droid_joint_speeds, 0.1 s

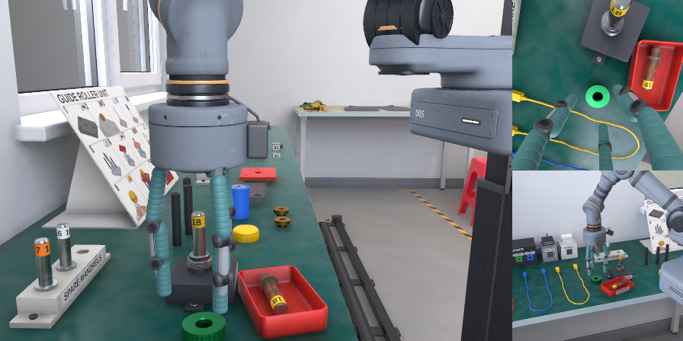R joints -5 -24 47 103 -10 36 -118, 549 200 852, 0 -1 -100, -65 -76 1, 70. Torso joints 781. Base. Camera 589 672 1082, -20 -96 -21, -98 21 0

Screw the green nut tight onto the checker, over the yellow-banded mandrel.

[0.00, 0.00, 0.05, -0.01, 0.03, -0.07, -0.04, 0.45, 0.000, 0.000, 0.000, 0.00]
